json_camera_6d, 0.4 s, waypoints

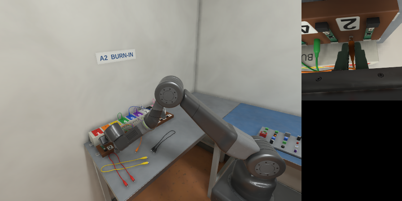R -277 255 859, -43 44 79, -75 31 -58, 10. Base. Camera 1406, -7 -92 -39
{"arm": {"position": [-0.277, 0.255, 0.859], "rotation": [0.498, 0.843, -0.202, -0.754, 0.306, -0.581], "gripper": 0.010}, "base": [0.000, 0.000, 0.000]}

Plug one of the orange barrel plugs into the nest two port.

{"arm": {"position": [-0.276, 0.267, 0.865], "rotation": [0.497, 0.844, -0.201, -0.754, 0.305, -0.582], "gripper": 0.000}, "base": [0.000, 0.000, 0.000]}
